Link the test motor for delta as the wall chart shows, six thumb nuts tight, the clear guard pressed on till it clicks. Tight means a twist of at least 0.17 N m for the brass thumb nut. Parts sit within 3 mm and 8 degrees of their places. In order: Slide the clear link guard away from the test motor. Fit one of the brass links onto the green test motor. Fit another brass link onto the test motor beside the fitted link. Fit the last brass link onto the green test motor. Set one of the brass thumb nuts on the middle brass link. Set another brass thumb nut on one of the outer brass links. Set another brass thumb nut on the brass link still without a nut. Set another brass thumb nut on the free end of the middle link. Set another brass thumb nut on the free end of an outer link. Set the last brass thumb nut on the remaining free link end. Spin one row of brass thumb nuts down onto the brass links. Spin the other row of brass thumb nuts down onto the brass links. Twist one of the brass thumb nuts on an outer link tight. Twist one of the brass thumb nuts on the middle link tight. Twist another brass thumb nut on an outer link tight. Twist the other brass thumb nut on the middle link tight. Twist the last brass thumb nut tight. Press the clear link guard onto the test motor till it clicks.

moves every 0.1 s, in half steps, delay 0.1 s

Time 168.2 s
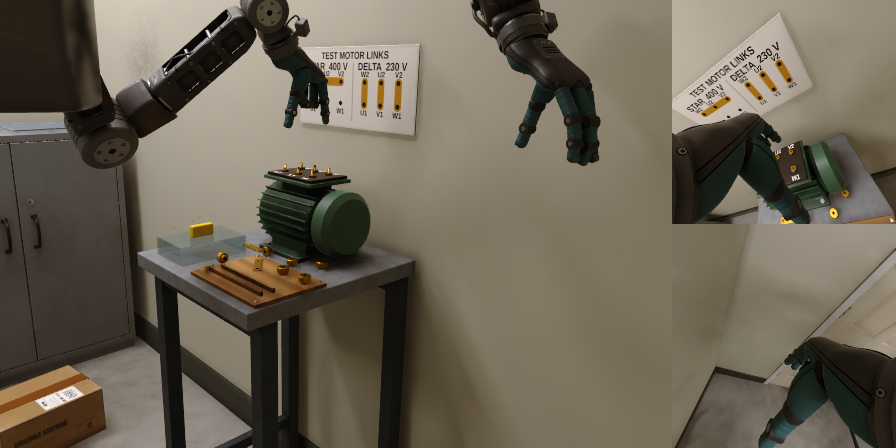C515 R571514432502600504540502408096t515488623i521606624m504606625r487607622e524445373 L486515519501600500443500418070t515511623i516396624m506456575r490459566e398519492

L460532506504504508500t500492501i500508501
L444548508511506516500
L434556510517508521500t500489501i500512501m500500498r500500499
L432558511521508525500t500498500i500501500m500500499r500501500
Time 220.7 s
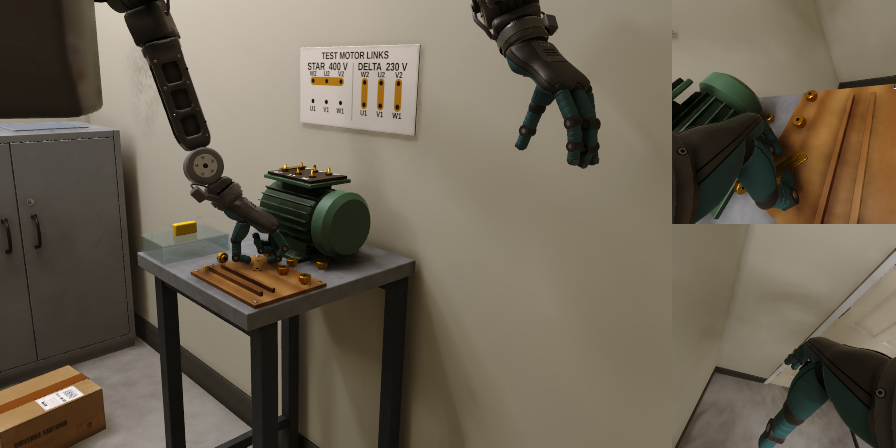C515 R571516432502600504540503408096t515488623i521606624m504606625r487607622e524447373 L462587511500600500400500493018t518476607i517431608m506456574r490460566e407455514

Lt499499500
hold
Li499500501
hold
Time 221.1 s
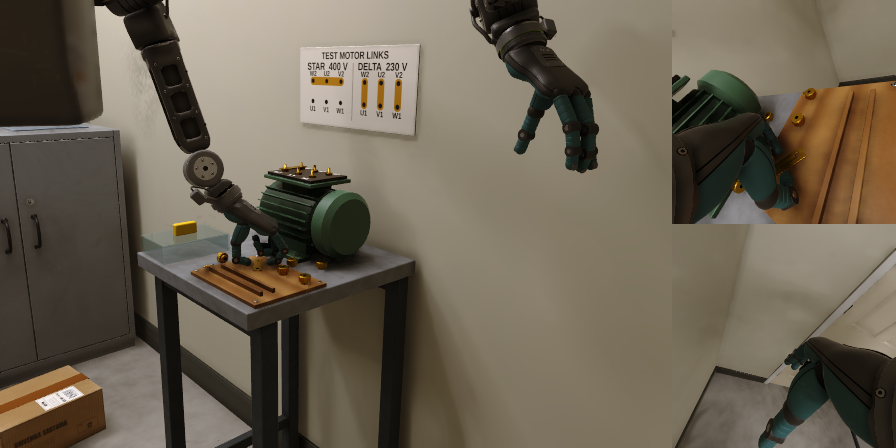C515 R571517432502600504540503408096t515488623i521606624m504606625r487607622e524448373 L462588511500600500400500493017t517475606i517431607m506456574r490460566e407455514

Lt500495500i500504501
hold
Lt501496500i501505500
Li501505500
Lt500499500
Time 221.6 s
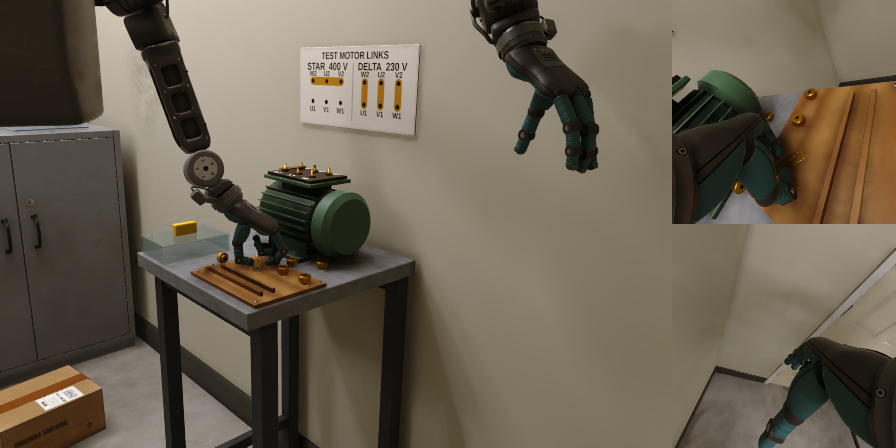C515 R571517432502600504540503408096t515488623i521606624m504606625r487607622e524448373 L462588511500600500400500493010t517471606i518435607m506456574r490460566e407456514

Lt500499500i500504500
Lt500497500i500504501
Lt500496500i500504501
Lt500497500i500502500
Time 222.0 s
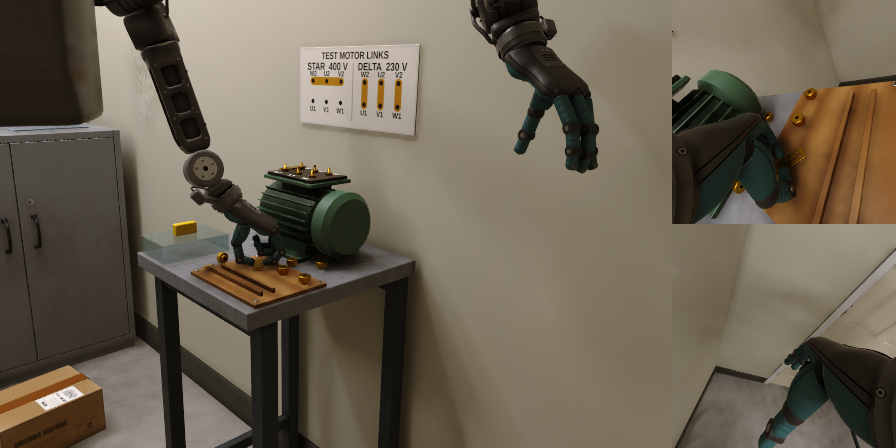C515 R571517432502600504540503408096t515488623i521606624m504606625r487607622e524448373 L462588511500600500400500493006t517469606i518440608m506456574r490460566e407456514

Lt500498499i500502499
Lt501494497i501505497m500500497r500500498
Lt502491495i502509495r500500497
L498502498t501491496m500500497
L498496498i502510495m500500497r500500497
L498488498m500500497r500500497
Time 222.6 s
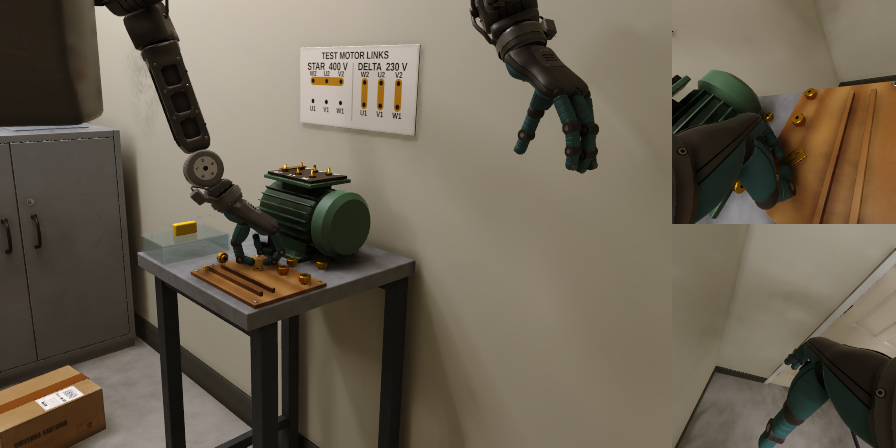C515 R571517432502600504540503408096t515488623i521606624m504606625r487607622e524448373 L462588511500600500400500493006t518468606i519440608m506456571r490460563e407455514

L500476500m500500497
L500464502t501490495m500500497r500500497
L500446504
L498430506i501509496m500500497r500499497
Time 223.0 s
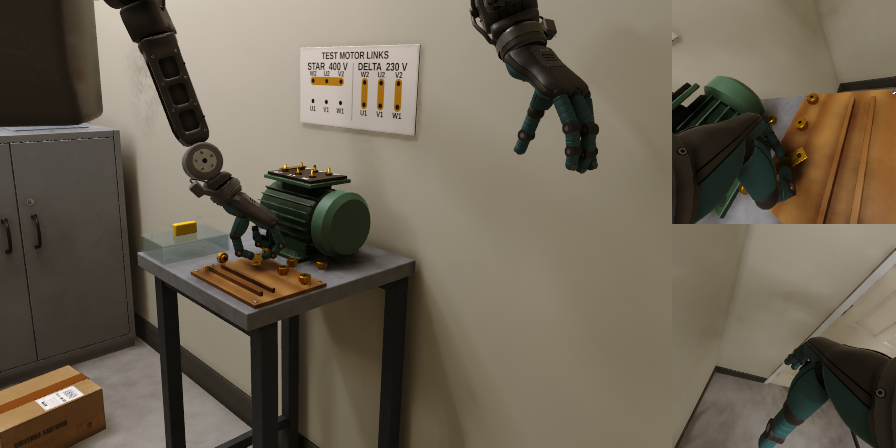C515 R571517432502600504540503408096t515488623i521606624m504606625r487607622e524448373 L462583511500600500400500493006t518468607i519440607m506456567r490460560e405451514

L498416508
L498408508
L498402508m500499498r500499499
L498404508
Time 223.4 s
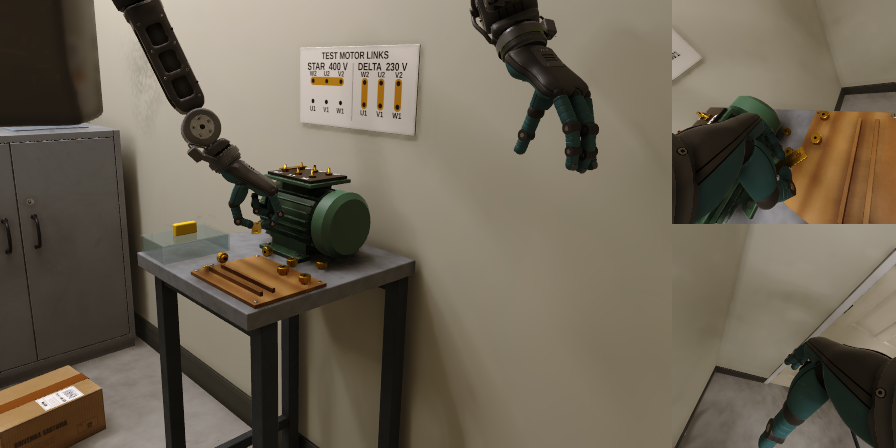C515 R571517432502600504540503408096t515488623i521606624m504606625r487607622e524448373 L462566512500600500400500493006t518468607i518440608m506456564r490459557e396438510

L498418508500498500500
L500430506r500498499
L500434504e429498475
L500436504
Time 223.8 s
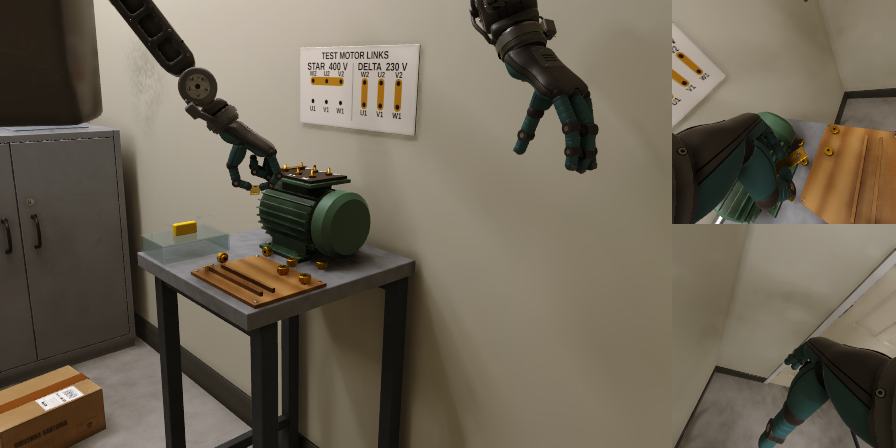C515 R571517432502600504540503408096t515488623i521606624m504606625r487607622e524448373 L461548514500600500400500492006t518468607i518440608m506455563r490458556e380431503

L500440506
L500454504
L500470502
hold
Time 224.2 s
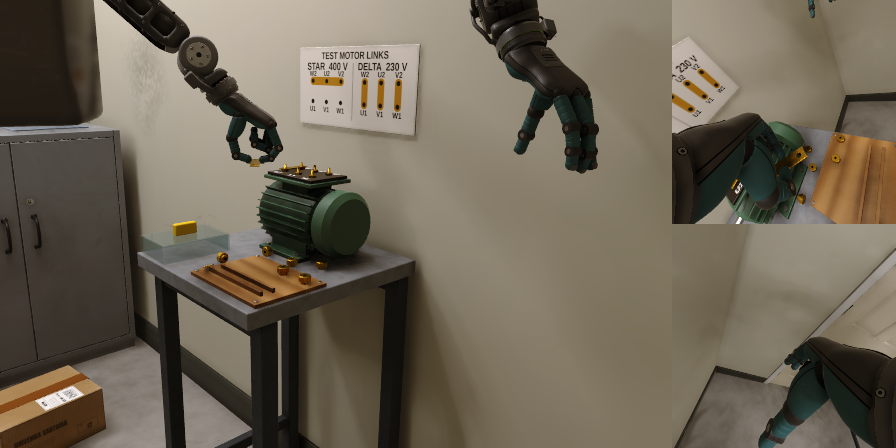C515 R571517432502600504540503408096t515488623i521606624m504606625r487607622e524448373 L461536515500600500400500493006t518468607i518440608m506455563r490456555e369430499

L502496502
hold
hold
hold
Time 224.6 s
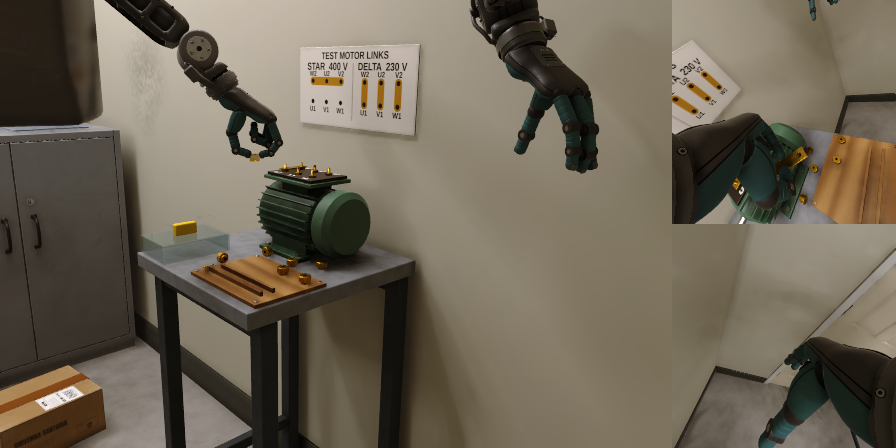C515 R571517432502600504540503408096t515488623i521606624m504606625r487607622e524448373 L461534515500600500400500493006t518468607i518440608m506455563r490456555e368430498

L504484504500504500500
L508468512500510500500
L517460525500520500500
L523460537498528500500
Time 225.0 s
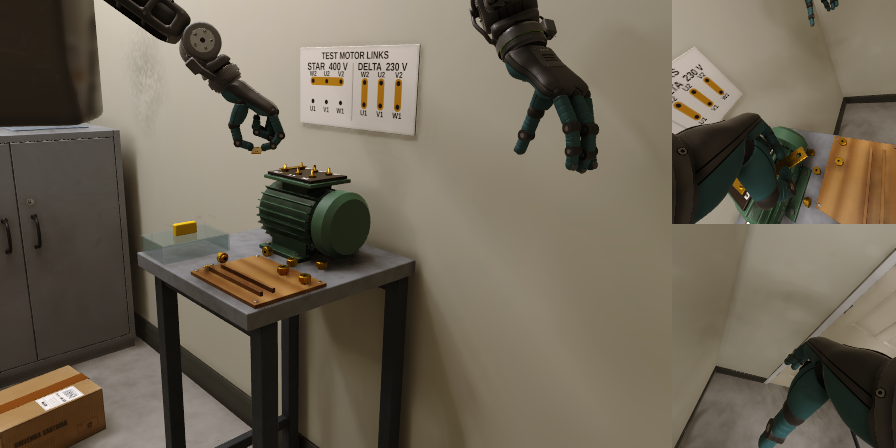C515 R571517432502600504540503408096t515488623i521606624m504606625r487607622e524448373 L462530517500600500400500498006t518468607i518440608m506455563r490456555e366432498

L532466543498532500500
L536476545498534502500
L536488545498536502500
L536496547498536500500
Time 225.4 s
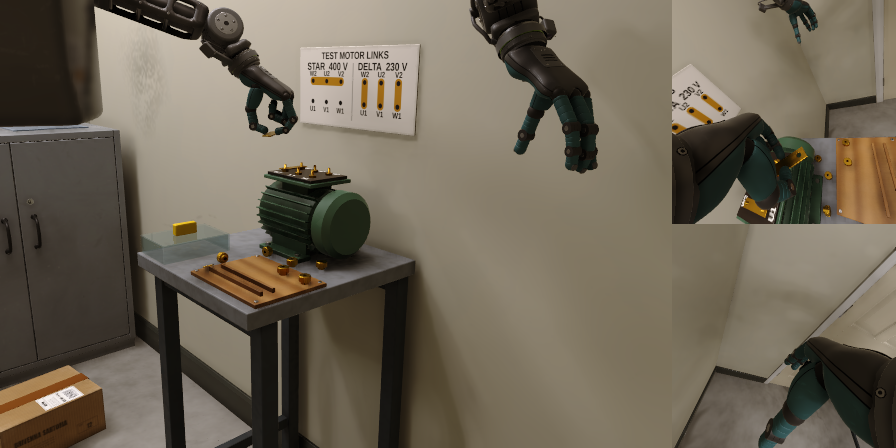C515 R571517432502600504540503408096t515488623i521606624m504606625r487607622e524448373 L469524526500600498402500522006t518468607i518440608m506455563r490456555e365448503

L534504545500536500500
L532512545500536502500
L532520543500534502500
L532526541498534502500
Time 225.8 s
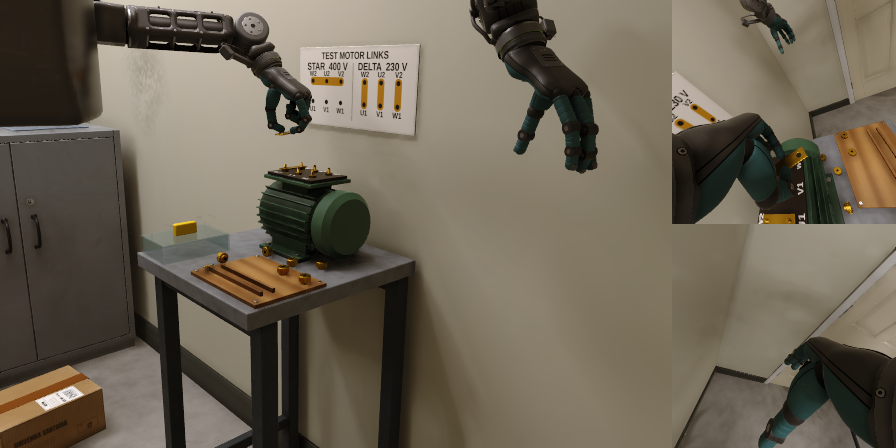C515 R571517432502600504540502408096t515488623i521606624m504606625r487607622e524448373 L476525536499600498412500547006t518468607i518440608m506455563r490456555e376472510

L531534539500536502500
L531540537500536502500
L527544531500530502500
L521544523500524502500
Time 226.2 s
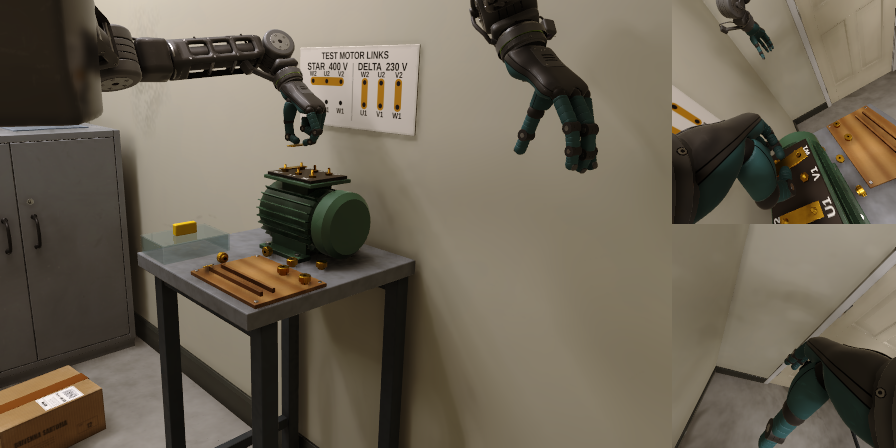C515 R571517432502600504540502408096t515488623i521606624m504606625r487607622e524448373 L483532544498600497427501568006t518468607i518440608m506455563r490456555e396489511

L511538514502514502500
L504530506502506502500
L500516504
L500506502
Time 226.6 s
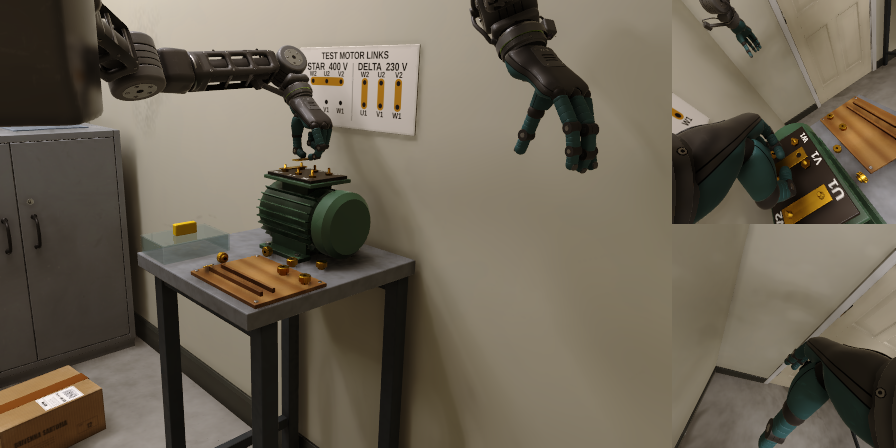C515 R571517432502600504540502408096t515488623i521606624m504606625r487607622e524448373 L485540547497600497433500574006t518468607i518440608m506455563r490456555e407492510

hold
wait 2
L502510500
L502516500500502500500
L502516500
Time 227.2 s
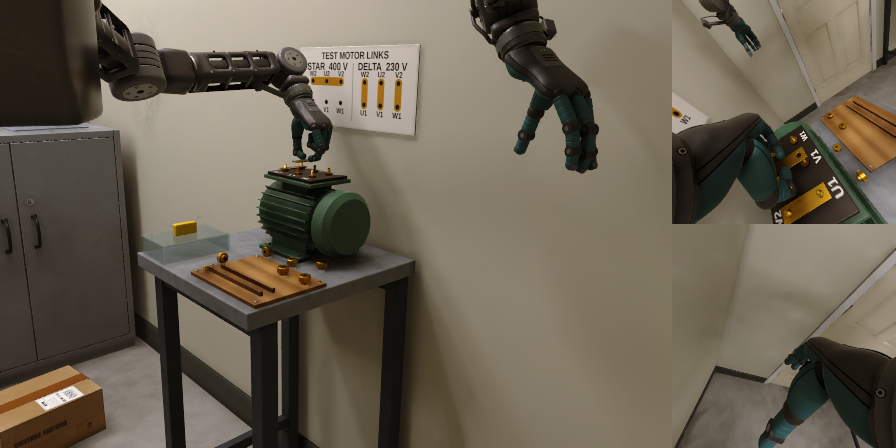C515 R571517432502600504540503408096t515488623i521606624m504606625r487607622e524448373 L485541547497600498433500574006t518468607i518440608m506455563r490456555e407492510

L500512500
L500510502
L500510500
L500510500
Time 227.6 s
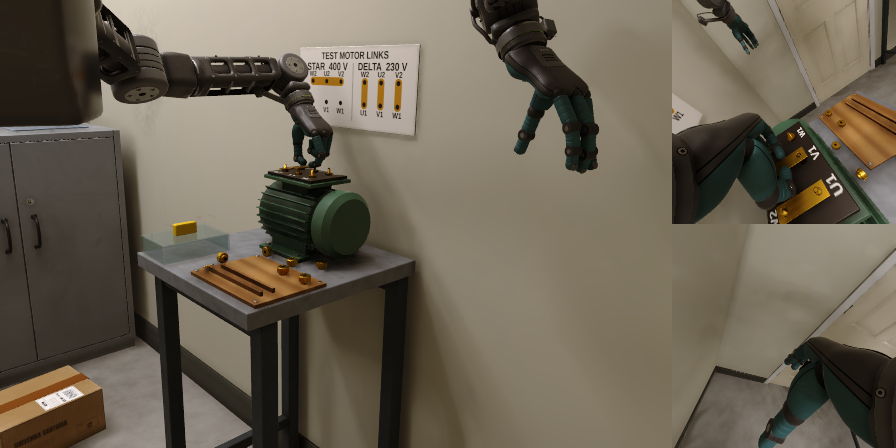C515 R571517432502600504540503408096t515488623i521606624m504606625r487607622e524448373 L485544547497600498434500575006t518468607i518440608m506455563r490456555e408493510

L500510500
L500506500
hold
hold
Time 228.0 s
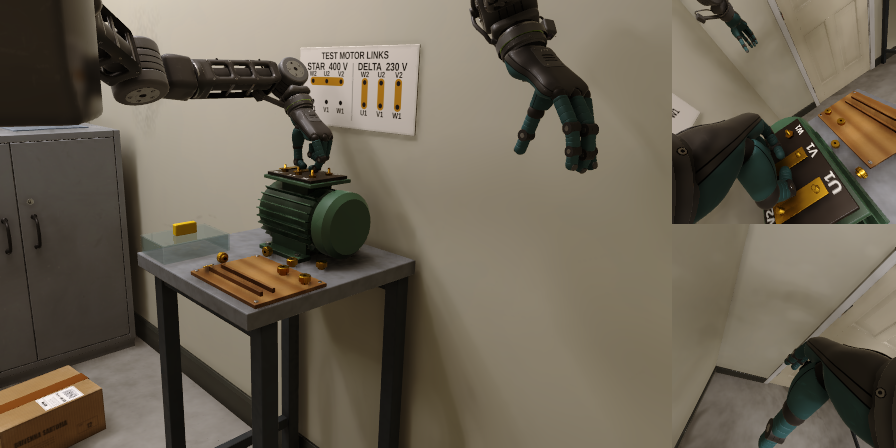C515 R571517432502600504540502408096t515488623i521606624m504606625r487607622e524448373 L485545547497600498434500575006t518468607i518440608m506455563r490456555e409494509

L500502500
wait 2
Lt500490494
Le504518492
Le508526488
Le511528486
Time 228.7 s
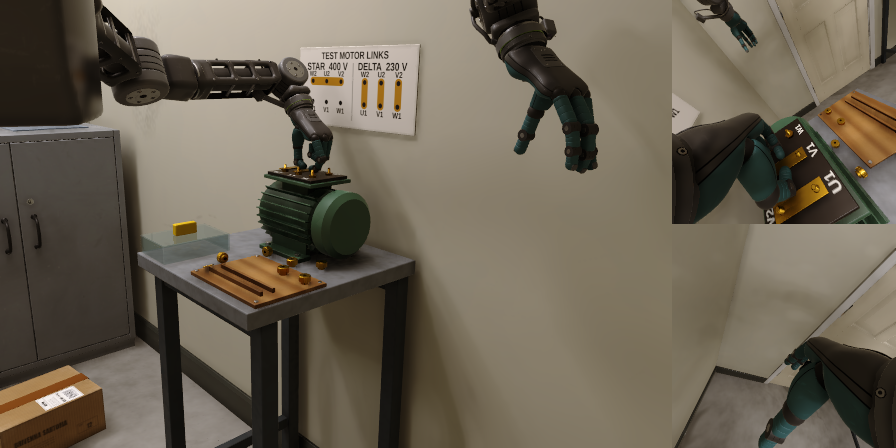C515 R571517432502600504540503408096t515488623i521606624m504606625r487607622e524448373 L485545547497600498434500575006t518468607i518440608m506455563r490456555e409495509

Le515530483
L500500498e515530483
Le517528483
Le515520485
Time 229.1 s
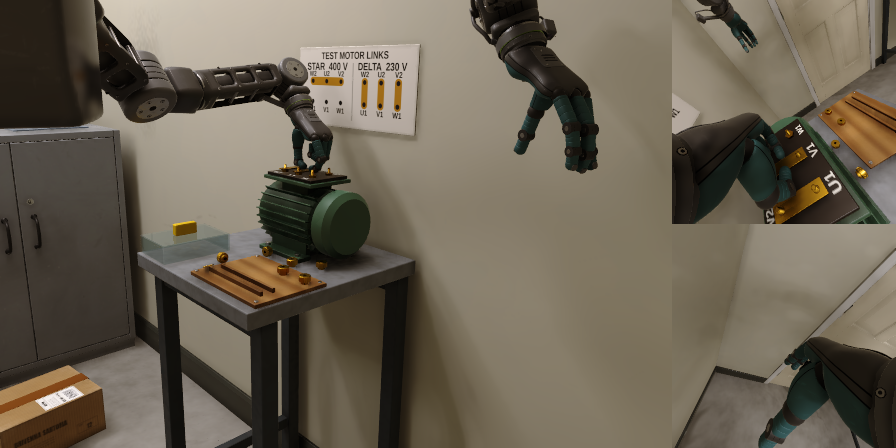C515 R571517432502600504540503408096t515488623i521606624m504606625r487607622e524448373 L485545547497600498434500575006t518468607i518440608m506455563r490456555e412502506

hold
hold
hold
L500502500t500494497i501506497
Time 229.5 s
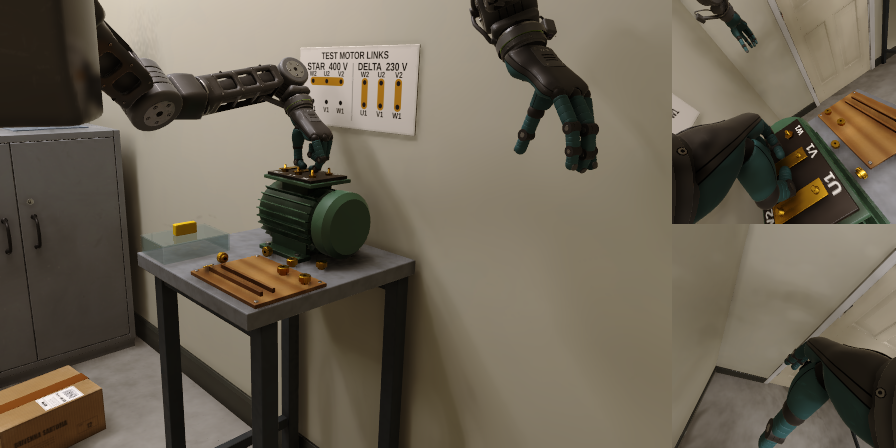C515 R571517432502600504540503408096t515488623i521606624m504606625r487607622e524448373 L485545547497600498434500575006t518468607i518440608m506455563r490456555e414504504

Lt500499500i500501500
Lt500502500i500498500
Lt500504500i500496500
Lt499508500i499491500m500501502r500501502
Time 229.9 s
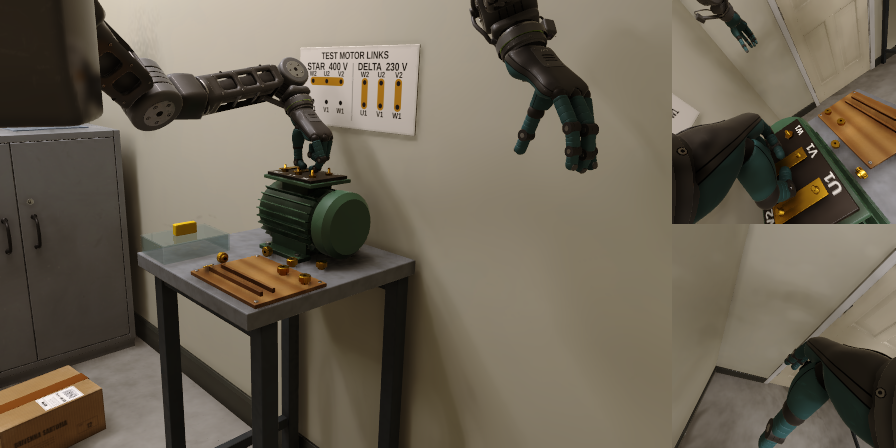C515 R571517432502600504540503408096t515488623i521606624m504606625r487607622e524448373 L485546547497600498434500575007t518469607i518439608m506455563r490456555e414504504

Lt500505500m500501505r500502505
Lm500502507r500503506
Lm500501507r500502507
L500494500m500500506r500501505
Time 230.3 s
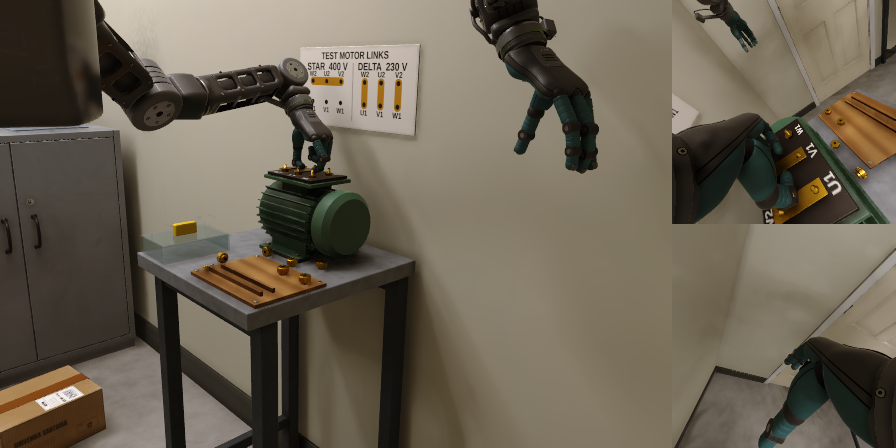C515 R571517432502600504540503408096t515488623i521606624m504606625r487607622e524448373 L485546547497600498434500575016t517475607i517431608m506457569r490459561e414504504

L500482500r500500504
L496470498500498500500m500500503r500500502
L486462489498494500500
L469464475496486500500m500500501
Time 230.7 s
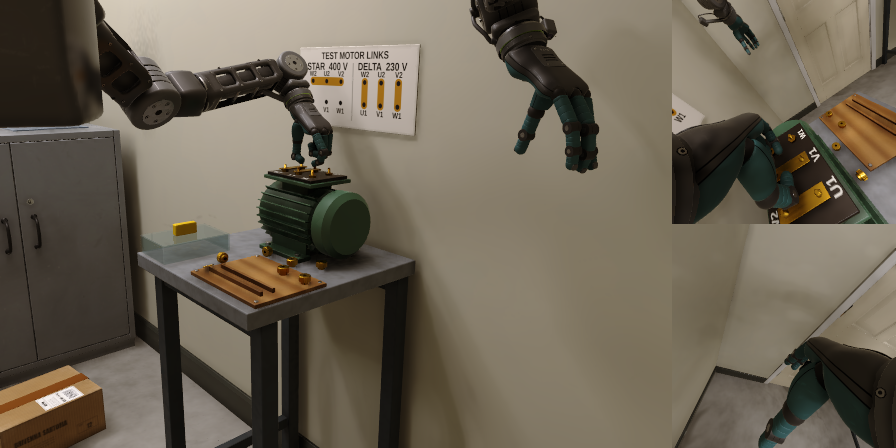C515 R571517432502600504540503408096t515488623i521606624m504606625r487607622e524448373 L485541546497600498433500574016t518475607i517431608m506457574r490460566e413503505

L446476458494476502500
L434490446490470502500
L432504445490466502500e397534468
L438516450488466500500
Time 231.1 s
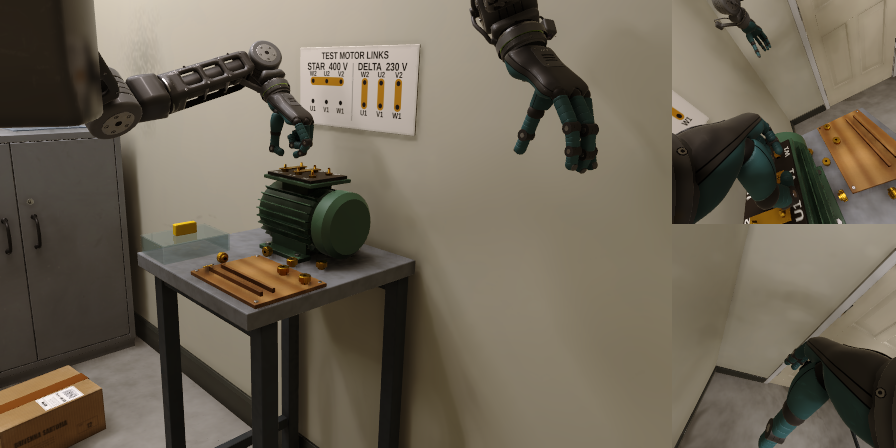C515 R571517432502600504540503408096t515488623i521606624m504606625r487607622e524448373 L473537537497600492420502561016t518475607i517431608m506457574r490460566e396508502

L444524452488466500500
L446530454488466500500
L446534458488466500500
L446538460488466500500
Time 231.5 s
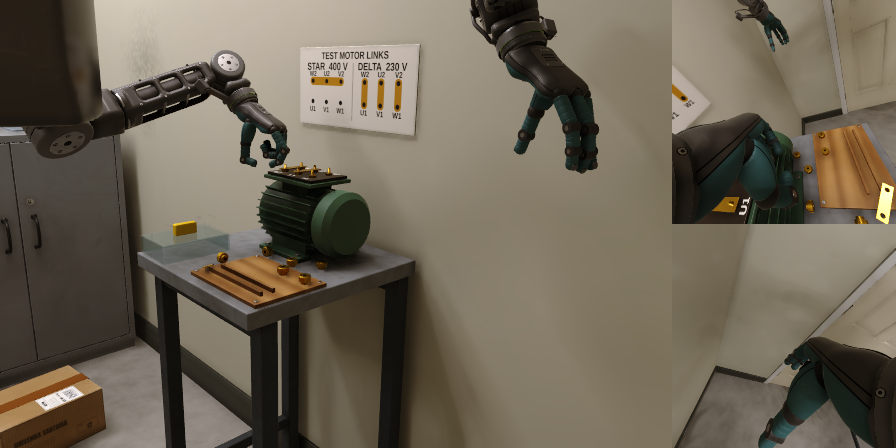C515 R571517432502600504540503408096t515488623i521606624m504606625r487607622e524448373 L461542527500599484408506538016t518475607i517431608m506457574r490460566e378516492

L448538460490466498500
L450542460490466496500
L452546460490466496500
L450552458490466496500
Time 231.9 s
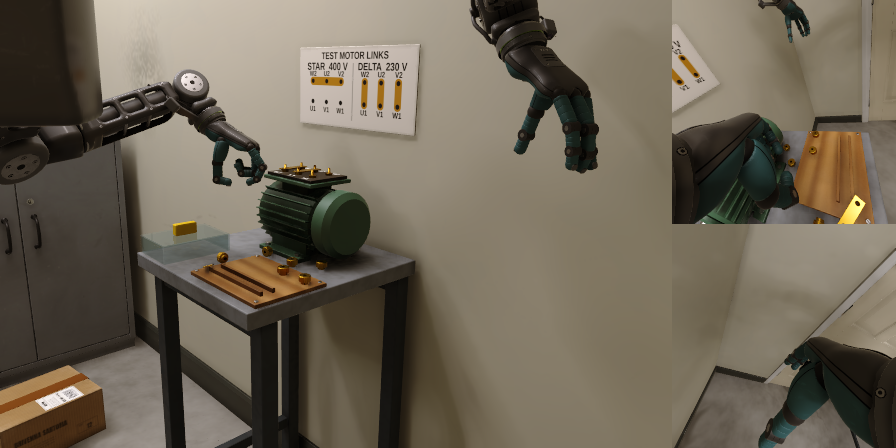C515 R571517432502600504540503408096t515488623i521606624m504606625r487607622e524448373 L450550518506597477401509512016t518475607i517431608m506457574r490460566e366524475

L450558458490466496500
L452560458492468496500
L459558464494474496500
L469552471494480498500
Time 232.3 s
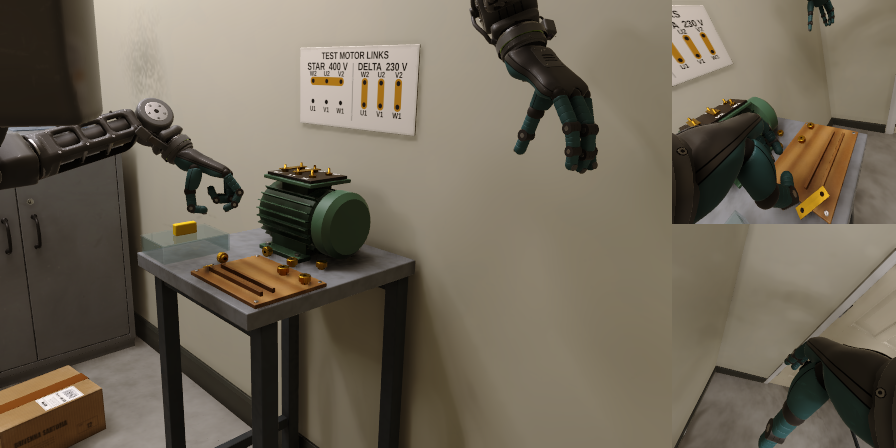C515 R571517432502600504540503408096t515488623i521606624m504606625r487607622e524448373 L440562509515595474402512487016t518475607i517431608m506457574r490460566e358530453

L483540483496488498500
L494526492
L498512498500498500500
hold
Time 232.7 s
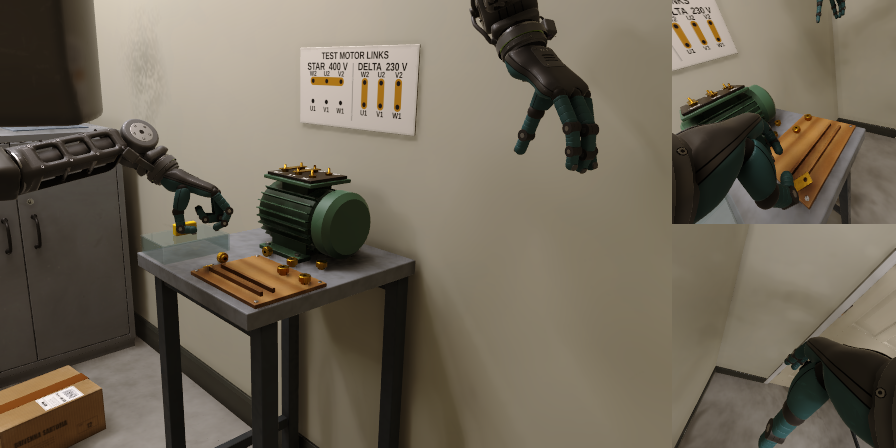C515 R571517432502600504540503408096t515488623i521606624m504606625r487607622e524448373 L437569506519594473403513479016t518475607i517431608m506457574r490460566e356531443

L500500498
hold
hold
hold
L500520500500498500500
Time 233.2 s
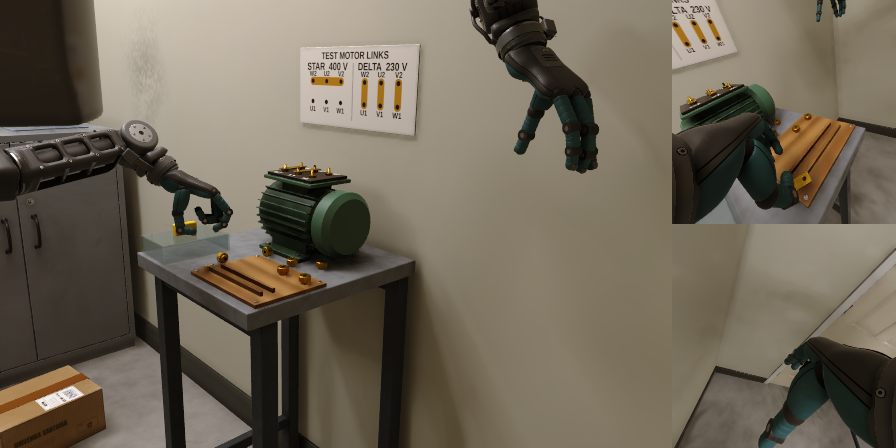C515 R571517432502600504540502408096t515488623i521606624m504606625r487607622e524448373 L437569505518594473403513479016t518475607i517431608m506457574r490460566e356531442

L502542498502496498500
L504556494
L506558492
L504548494
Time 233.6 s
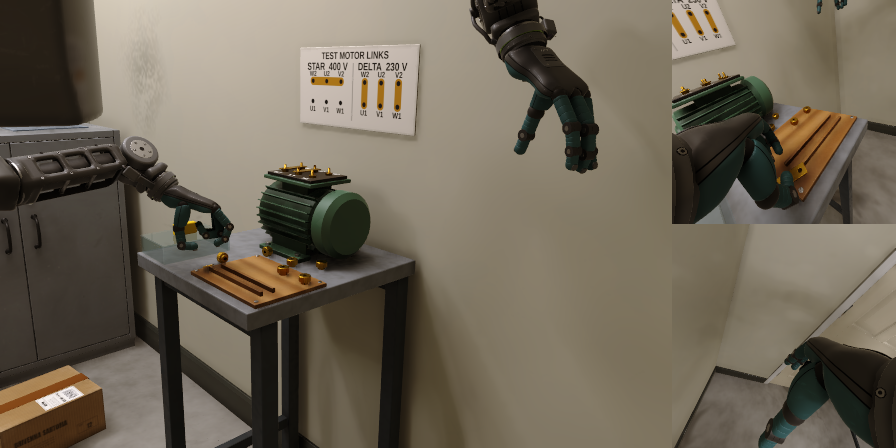C515 R571517432502600504540502408096t515488623i521606624m504606625r487607622e524448373 L438578505520594474404514477016t518475607i517431608m506457574r490460566e358532440

L504536496
L502524498
L502514498
hold
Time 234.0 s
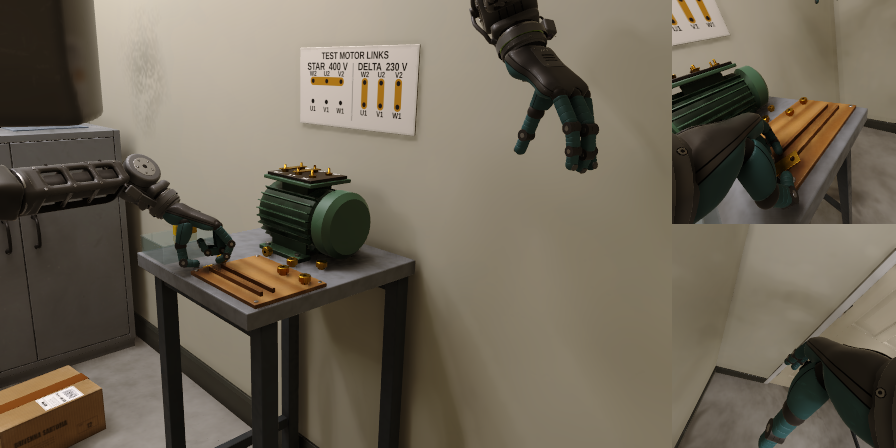C515 R571517432502600504540502408096t515488623i521606624m504606625r487607622e524448373 L438585504520594474404514477016t518475607i517431608m506457574r490460566e360534439

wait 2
Lt500495500i500505500
hold
Li500505500
Li501506500
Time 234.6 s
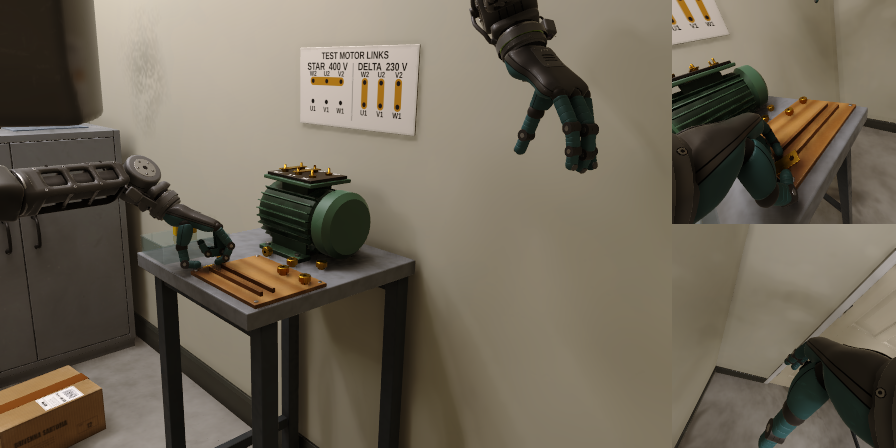C515 R571517432502600504540503408096t515488623i521606624m504606625r487607622e524448373 L438586504520594474404514477011t518472607i517434608m506457574r490460566e360534439

hold
Lt500503500i501506500
Li501506500
Li501506500
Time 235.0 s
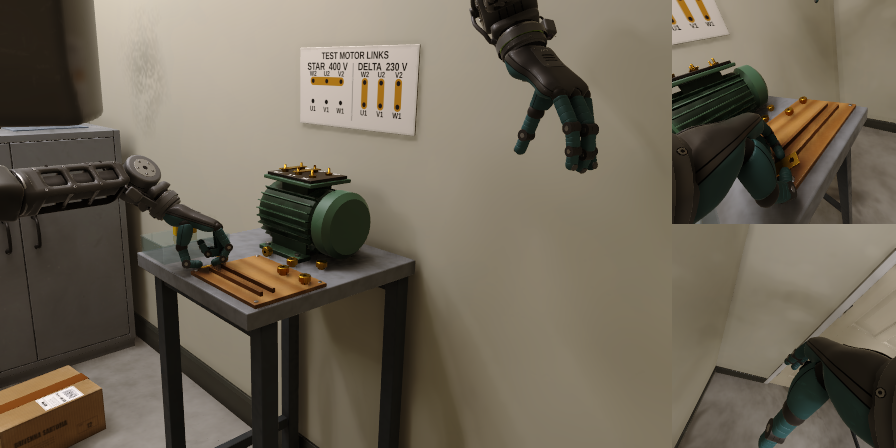C515 R571517432502600504540503408096t515488623i521606624m504606625r487607622e524448373 L438586504520594474404514477007t518470607i518440608m506457574r490460566e360534439

Lt500498499i500502499
Lt501493497i501505496m500500498r500500498
Lt501489495i502509493m500500497r500500497
Lt500495498i501506496m500500497
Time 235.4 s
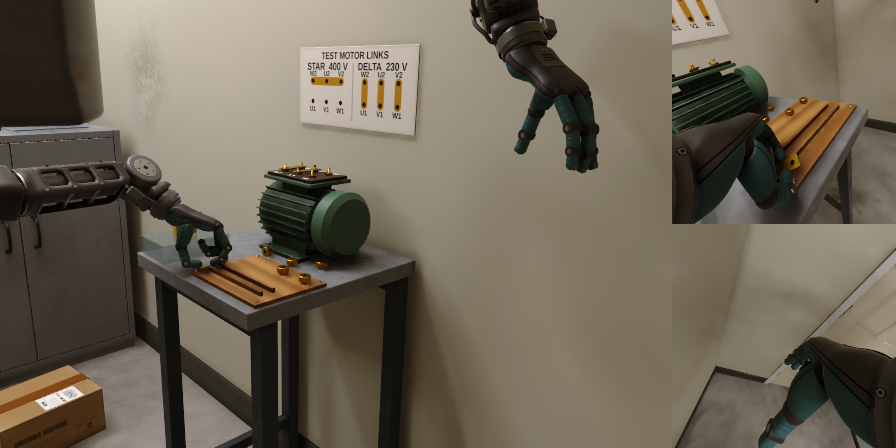C515 R571517432502600504540503408096t515488623i521606624m504606625r487607622e524448373 L439586504520594474404514477006t518471607i519442609m506457574r490460565e360534439

L500498500t500498498m500500497r500500497
L500492498m500500497r500500497
L498484500i501506497m500500497
L498474502t500497497i501505498m500500497r500500497
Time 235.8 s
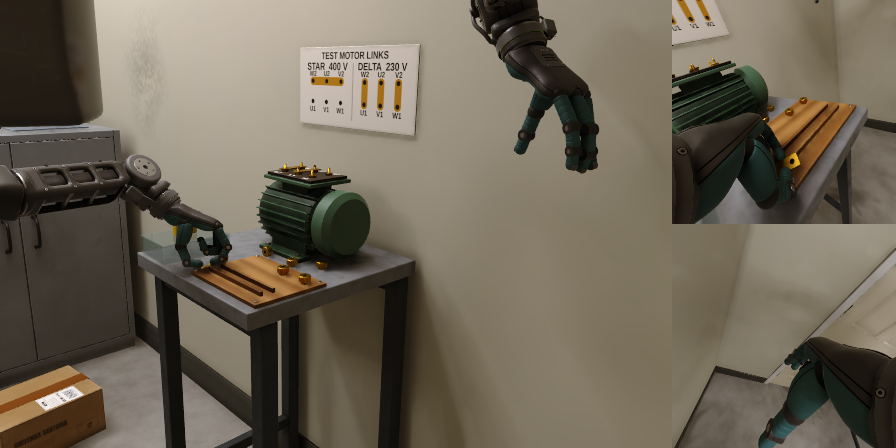C515 R571517432502600504540502408096t515488623i521606624m504606625r487607622e524448373 L438585504520594474404514477005t518470607i519443607m507456570r490459561e360534439

L498466504m500500497e498498500
L498460504
L500468502m500500497r500499498
L500482500
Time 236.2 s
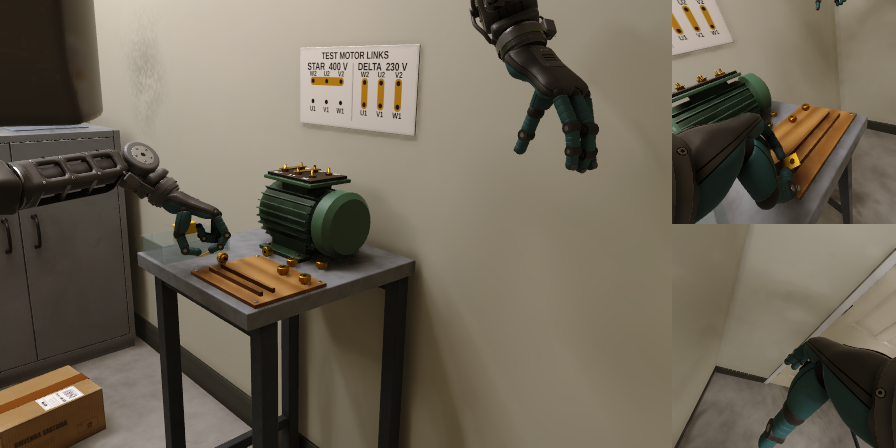C515 R571517432502600504540503408096t515488623i521606624m504606625r487607622e524448373 L438578504520595474404514477006t518470607i519443608m507456566r490459558e359533439

hold
Lt499496497m500499498r500499499
hold
hold
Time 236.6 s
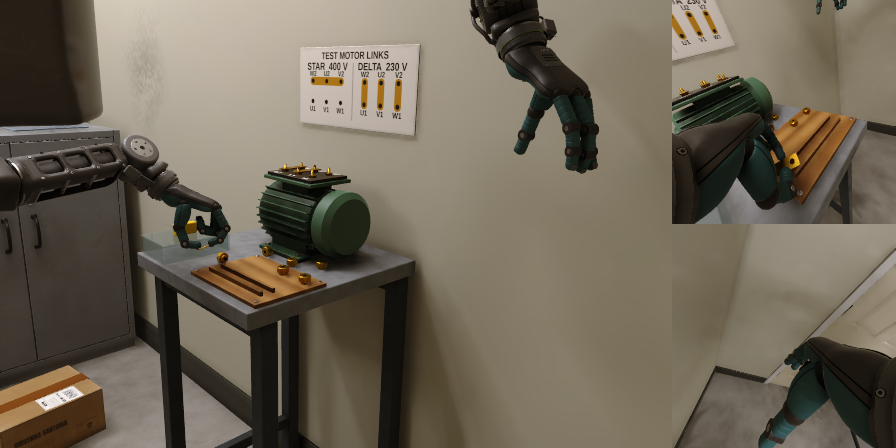C515 R571517432502600504540502408096t515488623i521606624m504606625r487607622e524448373 L438576504520595474404514477006t518470607i519443608m507456564r490458557e358532439

L504482506500502500500
L514464511500506502500
L531442521504516504500
L545430526506524506500
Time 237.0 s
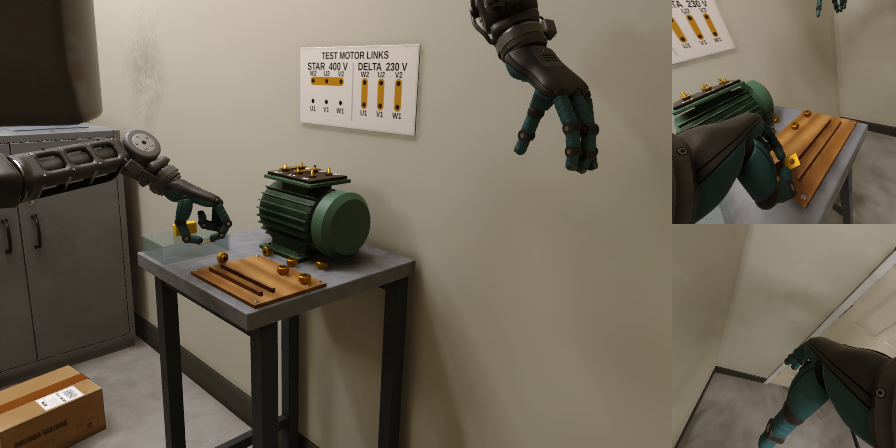C515 R571517432502600504540502408096t515488623i521606624m504606625r487607622e524448373 L439572505519595474403513479006t518469608i519442608m507455563r490458556e358532442

L553426532506532508500
L557432532506534508500
L557438532508536506500
L555442530510536506500
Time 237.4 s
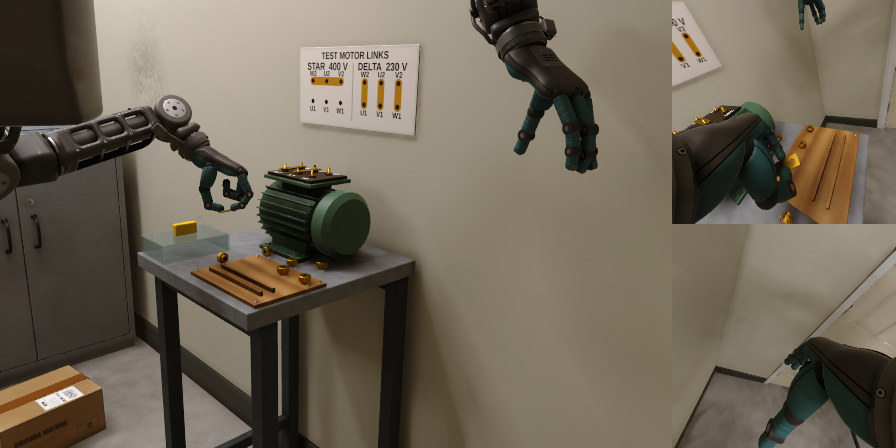C515 R571517432502600504540502408096t515488623i521606624m504606625r487607622e524448373 L450558512508597475400509501006t518469608i519442608m507455563r490458556e362529463

L555446532510534506500
L555450532510534504500t499497496i500504499r500499499
L557454532510536504500t499496495i500505498
L559458532510536504500t500495495i501506497
